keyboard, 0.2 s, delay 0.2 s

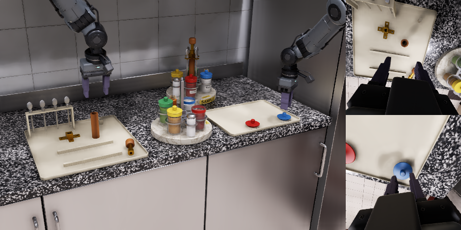R 467 617 1550, 0 100 0, 56 0 83, 30. L -264 481 1327, -9 98 19, 90 0 44, 59. Base. Camera 1522, 0 39 92, 100 -1 0

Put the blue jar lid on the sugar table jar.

R> a1 f17
